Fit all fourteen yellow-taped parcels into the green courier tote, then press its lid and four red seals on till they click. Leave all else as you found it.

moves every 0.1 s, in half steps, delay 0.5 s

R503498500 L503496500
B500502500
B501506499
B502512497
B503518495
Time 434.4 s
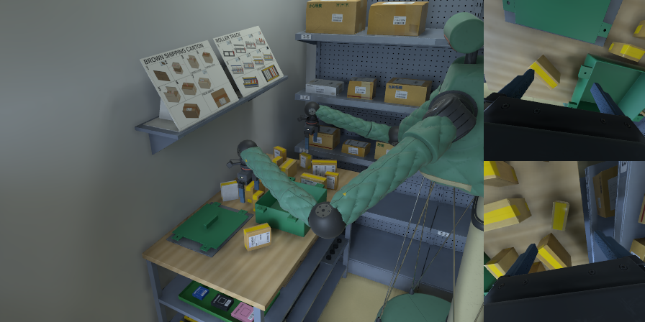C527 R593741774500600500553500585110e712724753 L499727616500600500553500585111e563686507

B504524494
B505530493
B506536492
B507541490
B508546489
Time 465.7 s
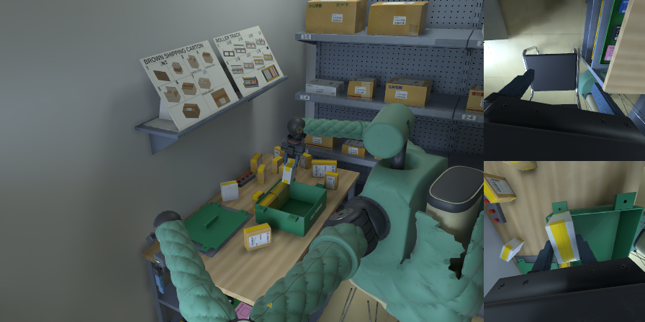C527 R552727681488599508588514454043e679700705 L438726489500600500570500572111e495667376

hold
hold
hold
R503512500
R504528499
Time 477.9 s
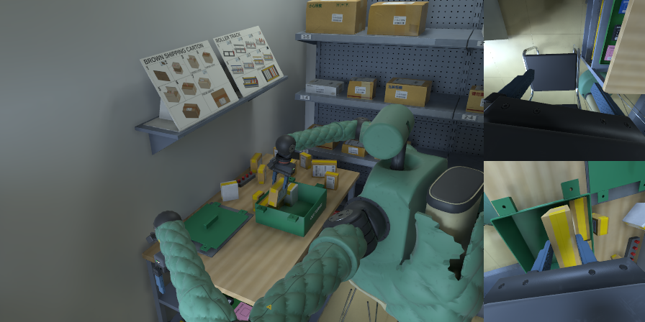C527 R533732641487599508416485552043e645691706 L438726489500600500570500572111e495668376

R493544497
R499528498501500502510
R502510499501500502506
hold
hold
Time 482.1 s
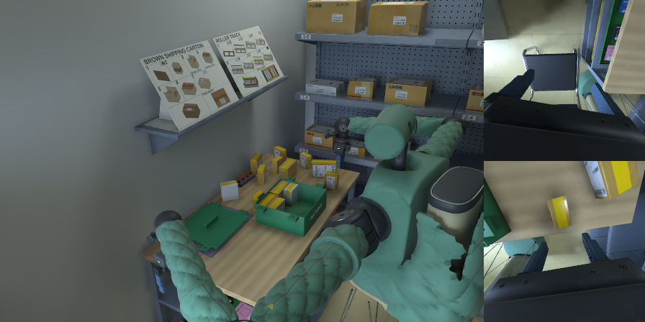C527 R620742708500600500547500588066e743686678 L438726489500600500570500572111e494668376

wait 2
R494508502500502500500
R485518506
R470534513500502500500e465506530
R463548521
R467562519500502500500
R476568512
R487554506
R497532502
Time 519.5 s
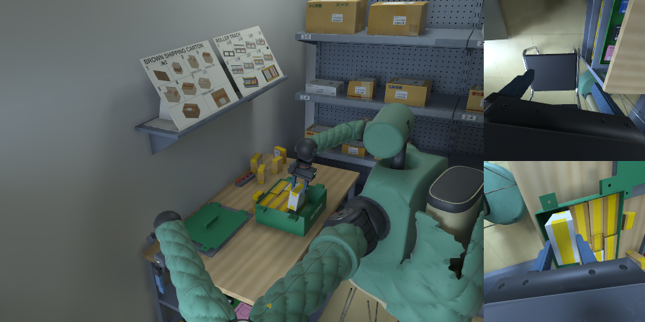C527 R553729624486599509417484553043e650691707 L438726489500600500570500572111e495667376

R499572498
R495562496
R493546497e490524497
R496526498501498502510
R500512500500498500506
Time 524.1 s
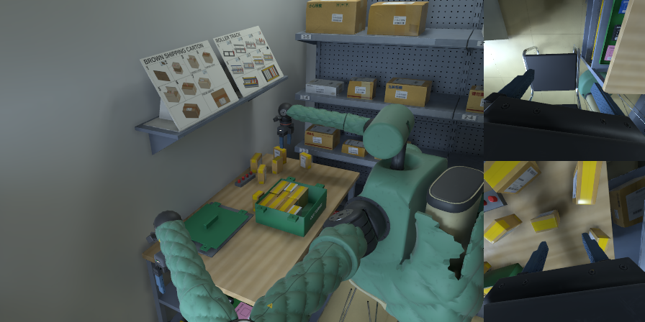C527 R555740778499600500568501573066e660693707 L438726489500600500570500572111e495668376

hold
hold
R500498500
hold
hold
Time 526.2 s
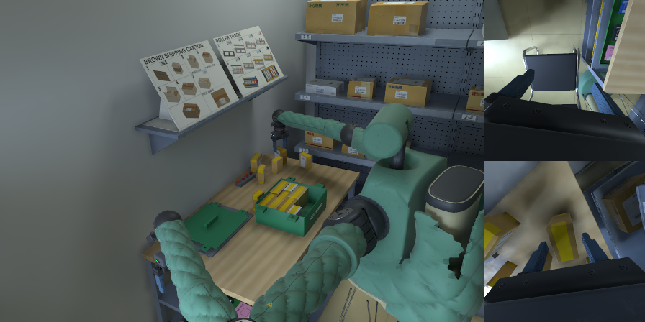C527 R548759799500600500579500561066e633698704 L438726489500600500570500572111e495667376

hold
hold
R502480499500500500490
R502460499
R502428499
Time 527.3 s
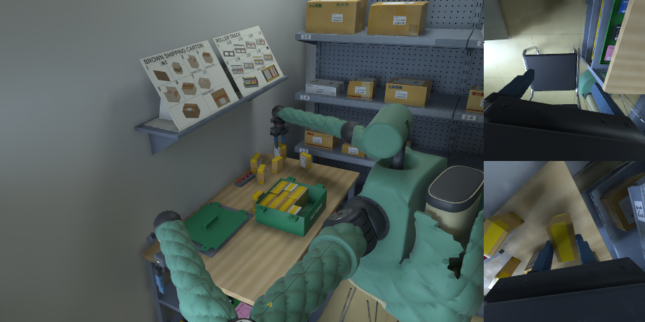C527 R548747799500600500580500560043e634693705 L438726489500600500570500572111e495667375

R528482400501526504500
R528500390498528504500
R527502386498530504500
R526504387498530504500e575514496
R524502385499528506500
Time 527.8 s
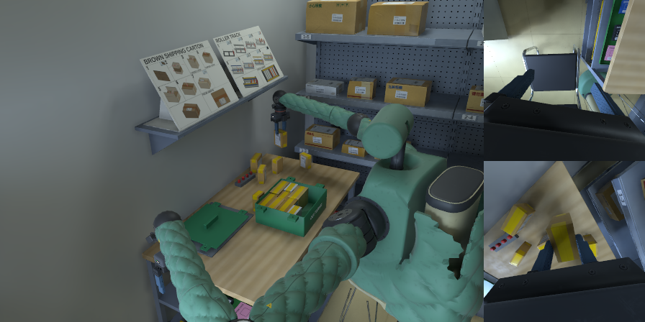C527 R550726791500600502583499555043e642686706 L438727489500600500570500572111e495667376

R526502387499528506500
R528504383498530504500
R527502386498530504500
R527502388498528504500e548504491
R526502387498528504500e545504491
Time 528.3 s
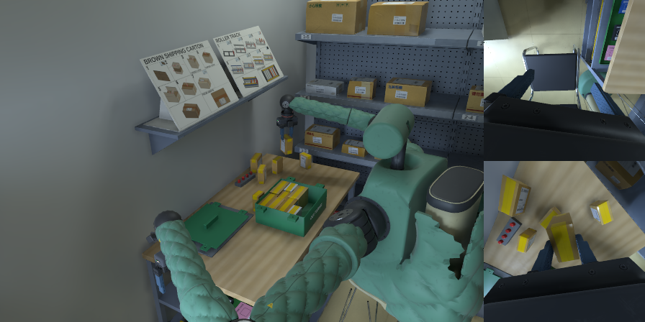C527 R556725760496600503595503531043e673689706 L438726489500600500570500572111e495667376

R526502384498530504500e540500491
R527502386498528504500
R527502386499528506500
R526500384497528507500
R527502386496530505500
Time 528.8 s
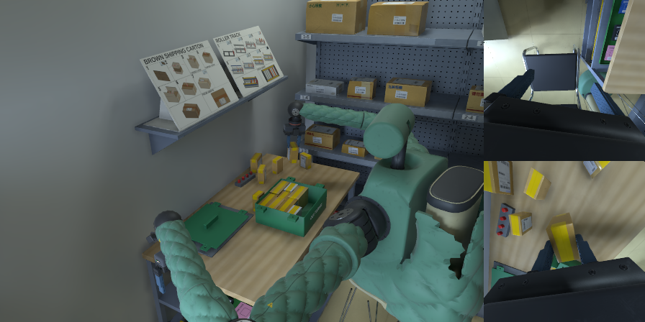C527 R563726731494600505600506506043e689691703 L438726489500600500570500572111e495667376

R527502388496530505500
R526504387498528504500
R526502384498528504500e513498498
R526502384496528505500
R525500390497528507500
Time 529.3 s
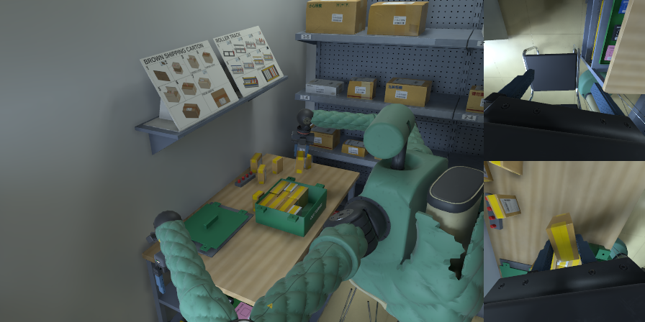C527 R569727702491599506597510480043e699692701 L438726489500600500570500572111e495668376

R525504400496526505500
R519502423498520504500
R513500452497512502500
R507498475498506501500
R505498489
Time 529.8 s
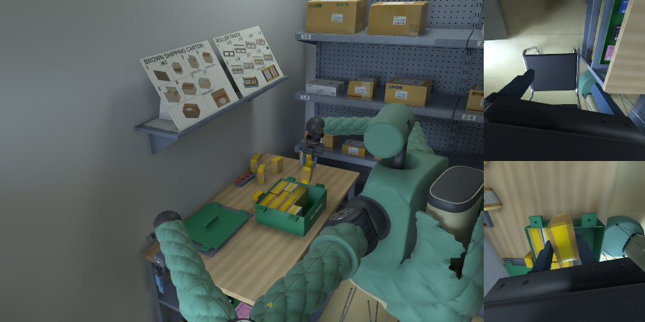C527 R574727677488599508590514459043e702691700 L438726489500600500570500572111e494667376

hold
R502498499
hold
hold
hold
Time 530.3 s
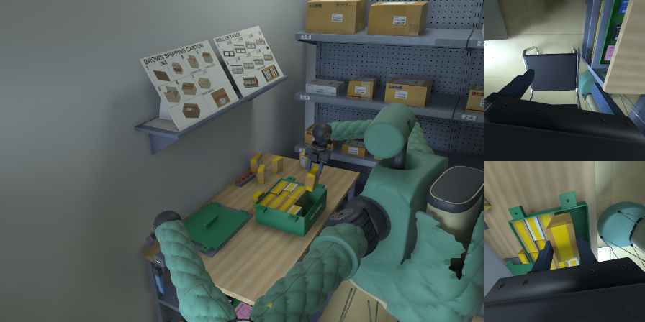C527 R577728662487599508584515447043e701692700 L438726489500600500570500572111e494667376

R504512499
R504528499
R503550500
R503566500e500522497
R503580500e503524498
R503580500e500526497
R501574504e500530497
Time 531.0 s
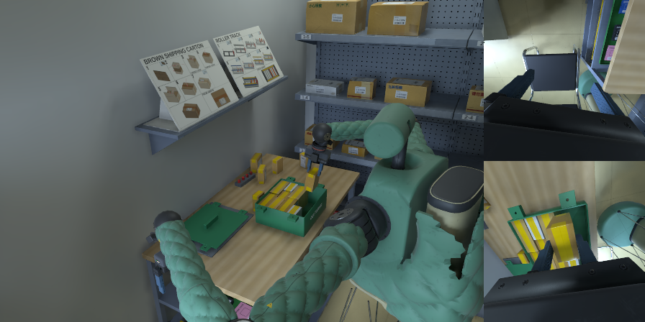C527 R577730662487599508584515447043e702693700 L438726489500600500570500572111e494667376

R500562507e499520498
R501546509e499518498
R502528506500500500510e496510501
R502510503500500500506e498506501
hold
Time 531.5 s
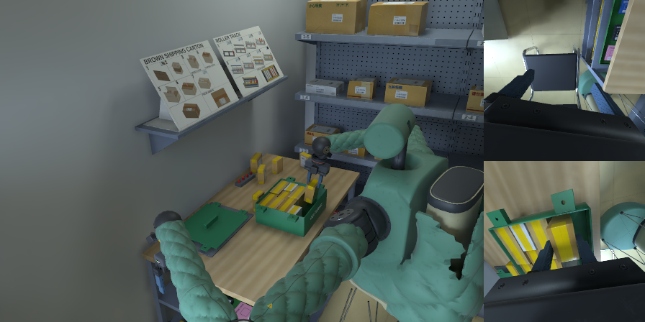C527 R577748662487599508584515447043e703699699 L438726489500600500570500572111e494667376

hold
hold
hold
hold
hold
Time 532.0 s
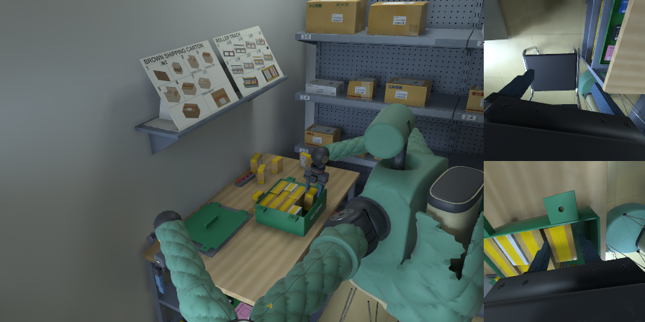C527 R577757664487599508584515448053e703701698 L438726489500600500570500572111e494667376

R503484500
R503464500
R500438503
R496424508
R482430530500498500500
R467450555499496498503
R454474577498496497500e459492514
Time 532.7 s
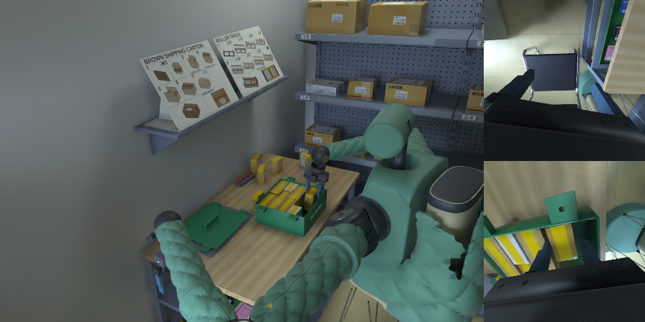C527 R577754664487599508584515448049e703700698 L438726489500600500570500572111e494667376

R446492587498496497505
R441500593498496497500
R441500593500494497500
R440498596500494497500
R442498595500496497503e436502513
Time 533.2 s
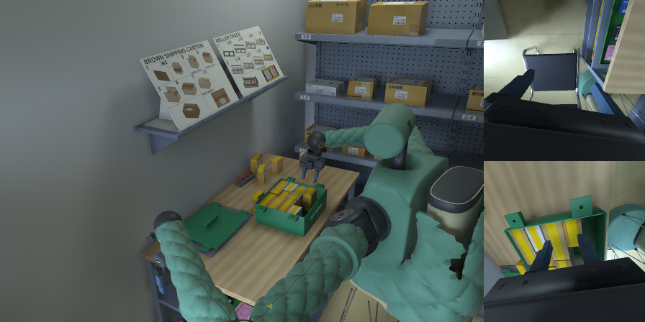C527 R570741673488599507585514449052e698697700 L438726489500600500570500572111e494667376

R442500595500496497500e433500513
R440500596500494497500e428502512
R442502595500494497500e424506510
R442500595499494498504e423502508
R442500592499496498500
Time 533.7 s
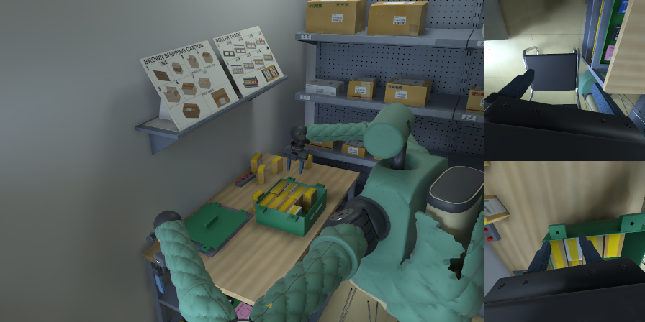C527 R555741697491600505588510453057e685698704 L438726489500600500570500572111e495667376

R442500592500496497500
R441500593500494497500
R441500593500494497503e402494500
R440500596500494497500
R442500595500496497500
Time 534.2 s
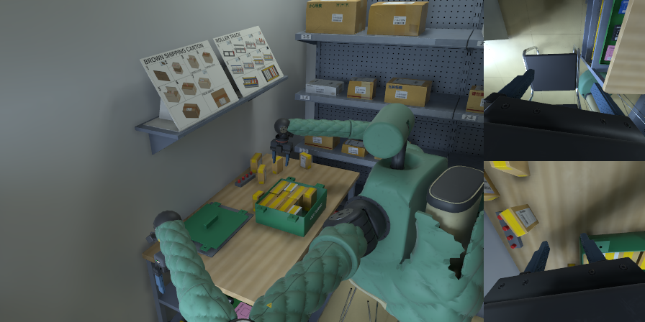C527 R539742722494600503590506457061e668697706 L438726489500600500570500572111e495667376

R442502592500496497500
R441500593500494497503
R442498592500494497500e371484473
R448498583500496497500e369480467
R462498564502496499500
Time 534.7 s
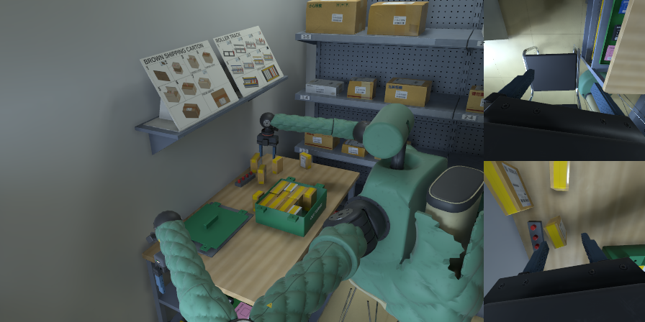C527 R523742746497600501592503461064e645696706 L438726489500600500570500572111e495667376

R477498541
R493498522
R500498507
R503498500500500500500
hold
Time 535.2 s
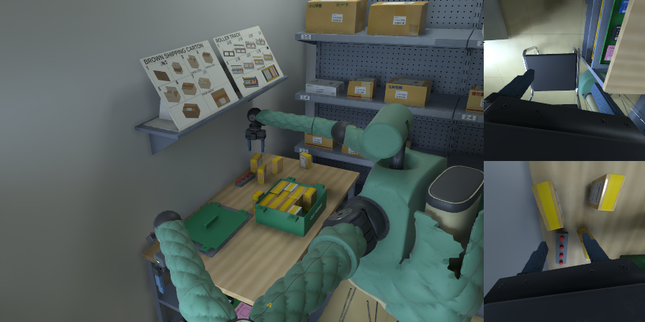C527 R509742767500600499594500465067e618692701 L438727489500600500570500572111e495667376

hold
hold
hold
hold
R507506507
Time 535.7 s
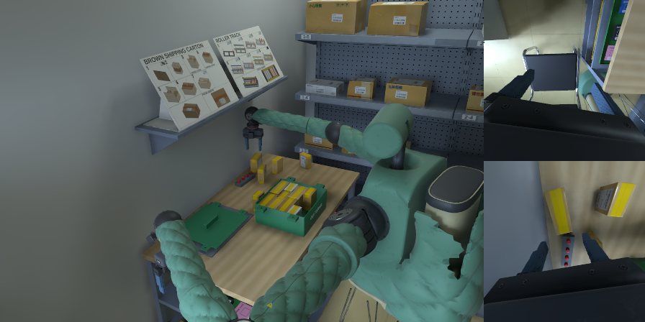C527 R508742770500600500594500465067e614692700 L439726489500600500570500572111e495667375

R510516518
R515536531
R518550539
R518564536
R514566527
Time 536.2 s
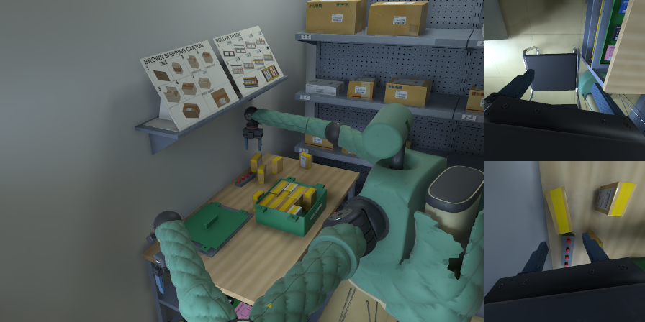C527 R508743770500600500594500465067e614692699 L438726489500600500570500572111e495667376

R509554513
R506534505
hold
R503502498
hold
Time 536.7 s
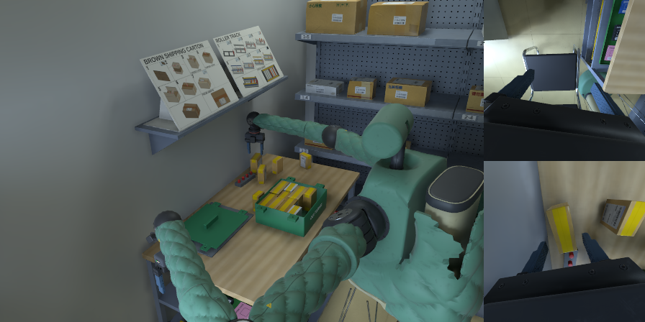C527 R511757779500600499594500465067e608698697 L438726489500600500570500572111e495667376

R503498498500500500464
R504498499
hold
hold
hold
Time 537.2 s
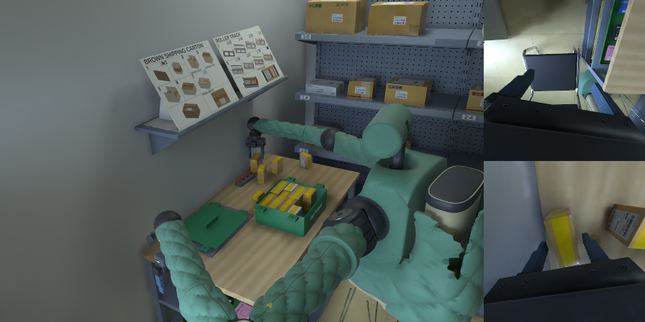C527 R511761779500600500594500465067e607700696 L438726489500600500570500572111e495667375

hold
hold
hold
hold
hold
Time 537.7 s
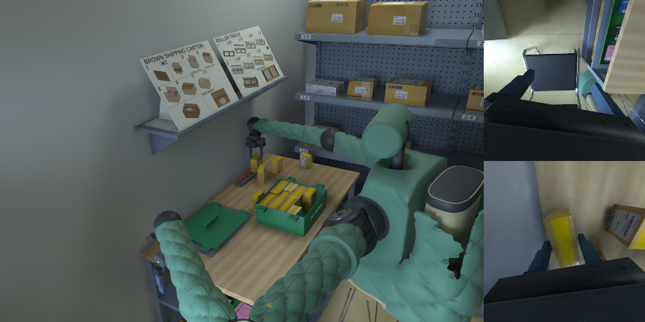C527 R511761779500600500594500465043e607700696 L438726489500600500570500572111e495667376

R503480498
R504460492e487478495
R510432476
R519410457
R525400441
R526402436
R525404428500502500500
R528414422e551478513
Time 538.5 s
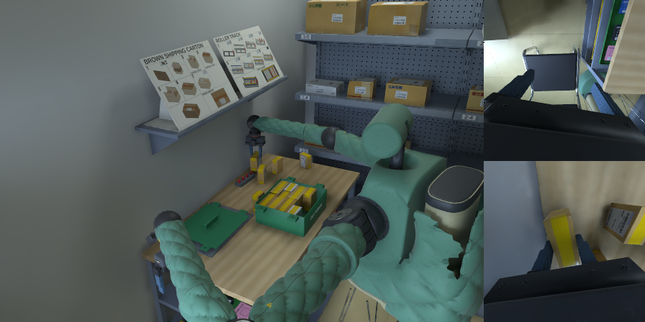C527 R511755778500600500594500465043e611696698 L438727489500600500570500572111e495667375

R536442411500502503500e562488515
R544470399501504504500e574504514
R549494392501506504500e576516510
R549498389499506506500e569516508
R548500391498504504500e564514504
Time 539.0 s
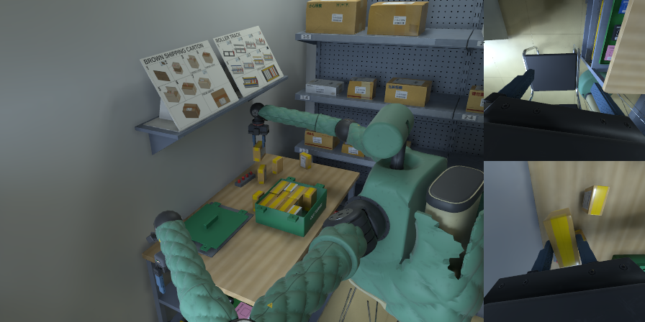C527 R517732761500600501594500465043e630690704 L438726489500600500570500572111e495667376

R549502389500504503500
R548500391501506504500
R549500389501506504500
R548500388501506504500
R549500389501506504500e539506497
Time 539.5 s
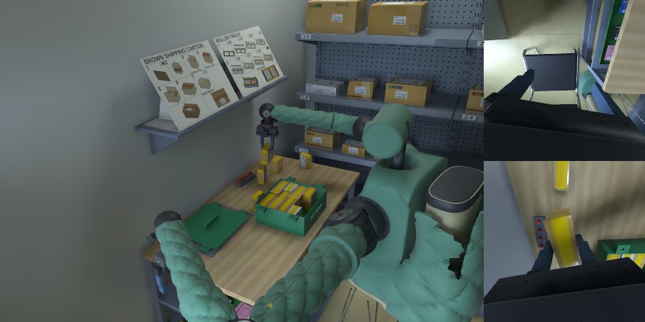C527 R528728734496600503592504461043e653691707 L439726489500600500570500572111e495668376

R548502388501506504500e539502497
R549500389501506504500e537502496
R548502391501504504500e529508497
R549500389501504504500e527508496
R549502389500506503500e518508497
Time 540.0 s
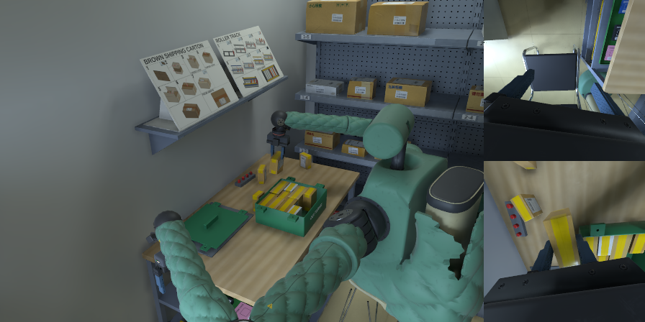C527 R538729709493600505590508457043e666694707 L438726489500600500570500572111e495667376

R548498388501506504500e513504498
R548502391501506504500e509506499
R548500391501506504500e502504499
R549500392500506503500e498504501
R544500403500504503500
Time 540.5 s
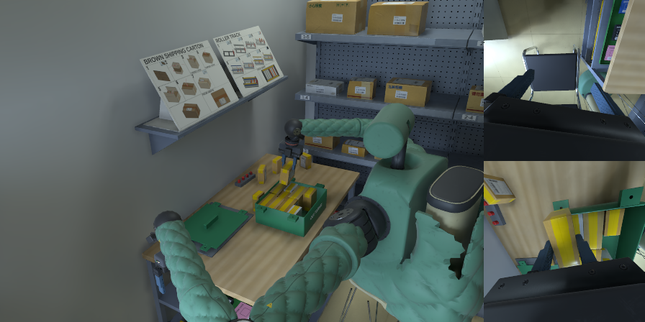C527 R552730678489599507587513452043e678694705 L438726489500600500570500572111e495667376

R533498425500502503500
R523500449500502503500
R513498474
R508498490
hold
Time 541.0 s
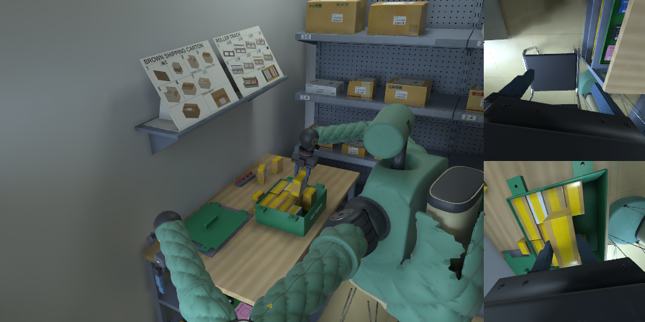C527 R563730651486599509584517448043e680695705 L438726489500600500570500572111e494667376

hold
hold
hold
hold
R502510499
R502528499
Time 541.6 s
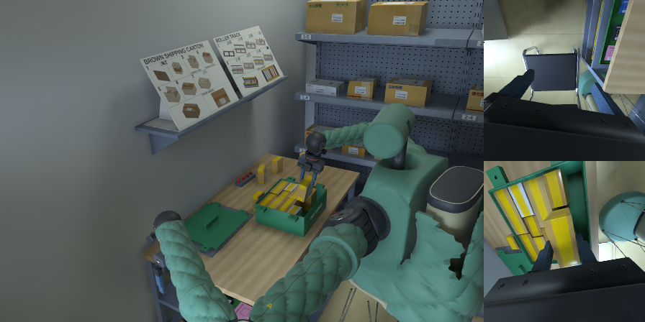C527 R566731644485598509583517448043e679695705 L438726489500600500570500572111e494667376

R503550500
R504568502
R503578500e504534495
R503580500e504532495
R500574500
R498562504
R497548502
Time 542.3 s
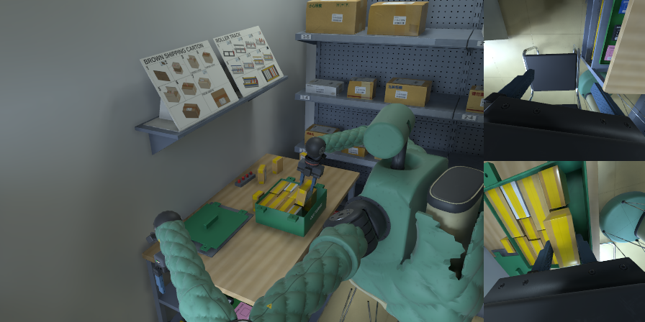C527 R565740644485599509583517448043e680700704 L438726489500600500570500572111e494667376

R500528503500500500510
R500510500501500502506
R503502500
hold
hold
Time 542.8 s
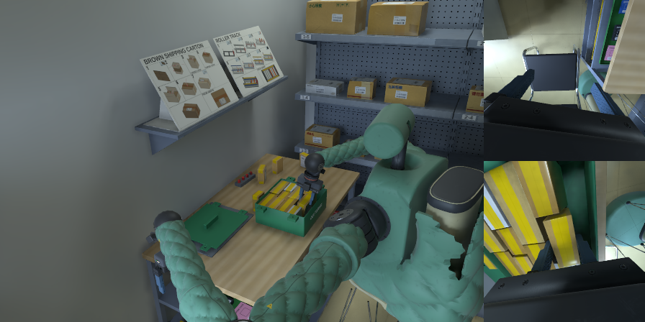C527 R565758644486599509583517448043e681708703 L438726489500600500570500572111e494667376

hold
hold
hold
hold
R502480499
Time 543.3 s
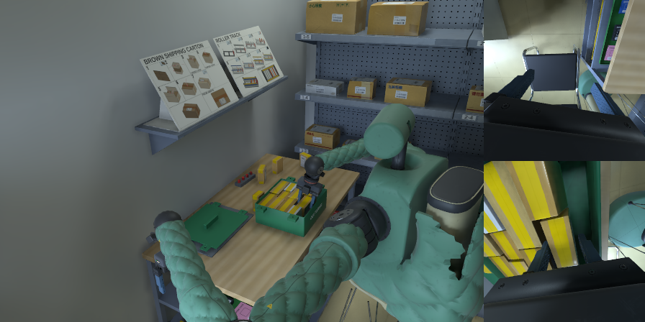C527 R565760645485598509583518448053e682709703 L438726489500600500570500572111e494667376

R502460499
R501432502
R500414507502496499503e487458509
R493420522500488497500
R487440541502478496506
R481468557503468493500
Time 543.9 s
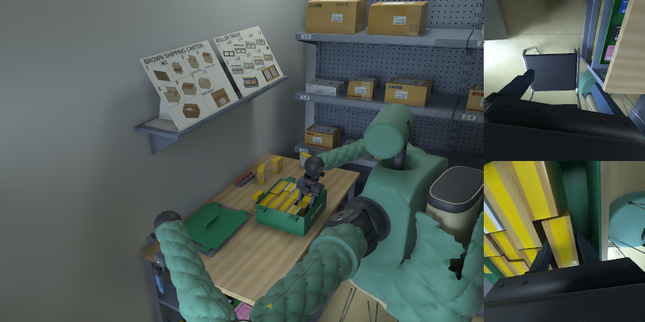C527 R564758644485598509583518448049e681707703 L438726489500600500570500572111e494667376

R477486568503462493503
R473496570503460493500
R473500570504460495504
R475500569504460495500e490492502
R475498569504462495503
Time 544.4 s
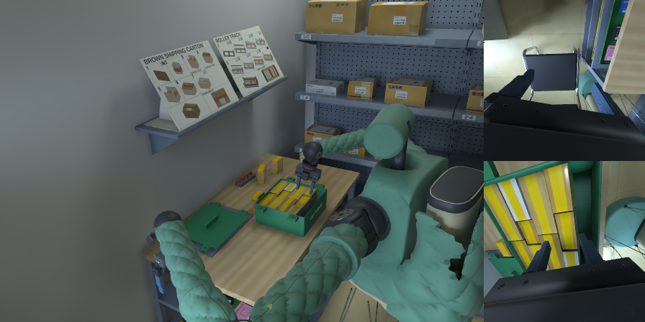C527 R562741650486599509589517457055e681699704 L438726489500600500570500572111e494667376

R475496569504462495500
R475498569502460496504
R476500570501460494500
R476500570501460494503
R475498569504462495500
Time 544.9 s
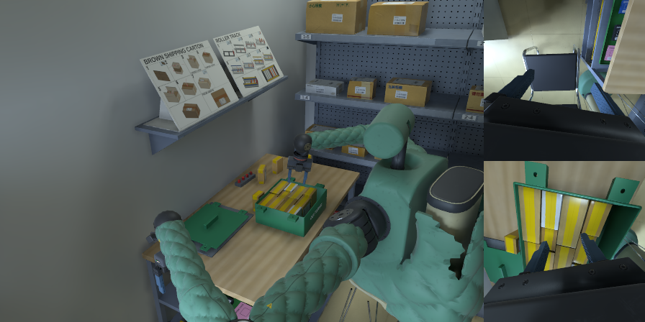C527 R556741666489599507599512488062e680698705 L438726489500600500570500572111e494667376

R475498569502460496504e473494504
R475498569502460496500e466492504
R475498569502460496503e466494504
R475498572502460496500
R475498572502460496504
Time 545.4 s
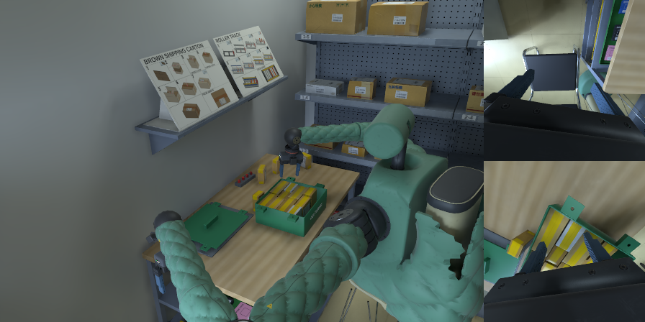C527 R548741686492600504596507526072e676697705 L438726489500600500570500572111e495668376

R475498569500462497500
R475498569500460497503
R475498569500460497500
R476498570500460497504
R473498570500460497500e450492501
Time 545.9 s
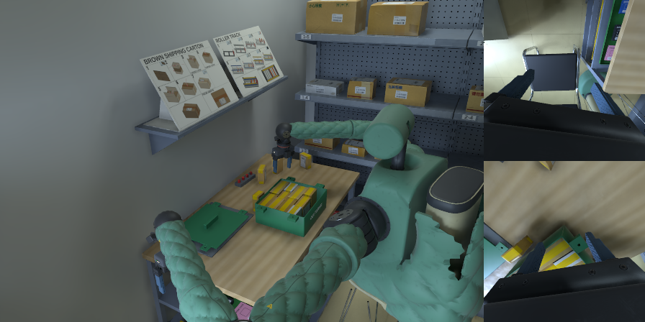C527 R541741704495600503581502558083e669695706 L438726489500600500570500572111e495668376

R476498566500460497503
R476496566500462497500
R479498564499464496500
R485498548500474497500
R490498531502482499500
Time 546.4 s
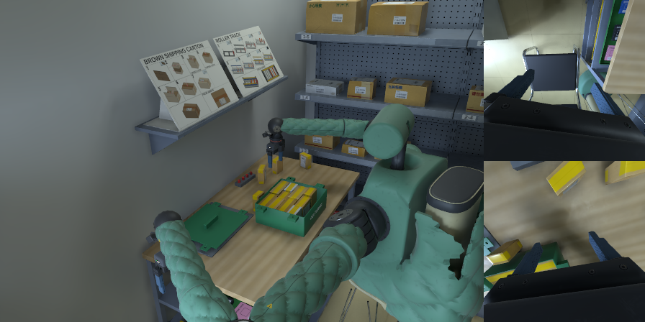C527 R534742722497600501556501583090e660694707 L438726489500600500570500572111e495667376

R496496515
R501496504500496500500
hold
hold
hold
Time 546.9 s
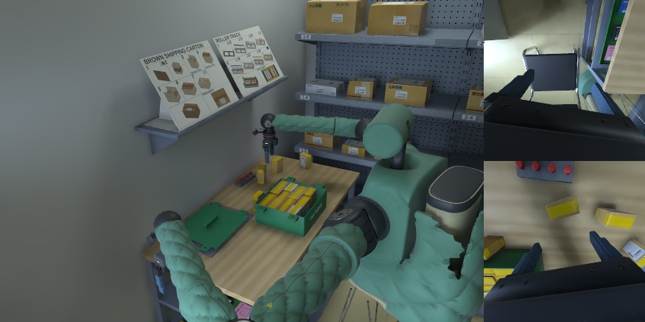C527 R528742736500600499530501595093e652693707 L438726489500600500570500572111e495667376

hold
R494506502
R485516506
R471534508
R462550512501502502500
R464562508e445526492
